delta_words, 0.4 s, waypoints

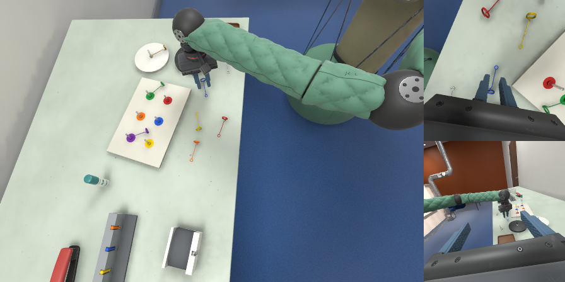R 12 392 885, -12 7 -99, -99 -1 12, 110. L -105 654 435, 3 98 -19, -98 0 -18, 22. Camera 692, -11 94 33, 99 12 0

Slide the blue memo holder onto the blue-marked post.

R right 0 tipaway 0 L up 1 tipaway 0
